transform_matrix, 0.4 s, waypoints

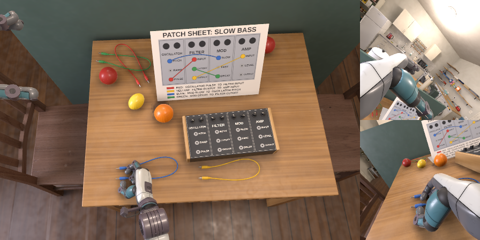R 626 107 0, -6 73 -69, 100 10 1, 11, tips 25 36 133, 26 81 135, 8 55 93. L 677 204 702, 70 -70 -16, -71 -69 -13, 119, tips 21 13 152, 30 -130 154, 6 -130 154. Base. Camera 535 -169 1154, 32 15 -94, 42 -91 0
right matrix: -0.072 0.995 -0.064 0.626 0.681 0.096 0.726 0.107 0.728 0.008 -0.685 0.000; gripper: 0.011; thumb: 0.025 0.036 0.133; index: 0.026 0.081 0.135; middle: 0.008 0.055 0.093
left matrix: 0.016 -0.714 0.700 0.677 -0.206 -0.687 -0.697 0.204 0.978 -0.133 -0.158 0.702; gripper: 0.119; thumb: 0.021 0.013 0.152; index: 0.030 -0.130 0.154; middle: 0.006 -0.130 0.154
base: 0.000 0.000 0.000

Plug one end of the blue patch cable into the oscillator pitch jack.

right matrix: -0.065 0.995 -0.072 0.625 0.677 0.097 0.730 0.111 0.733 -0.002 -0.680 -0.012; gripper: 0.006; thumb: 0.024 0.039 0.133; index: 0.027 0.076 0.135; middle: 0.008 0.054 0.093
left matrix: 0.017 -0.715 0.699 0.679 -0.205 -0.687 -0.697 0.205 0.979 -0.131 -0.158 0.701
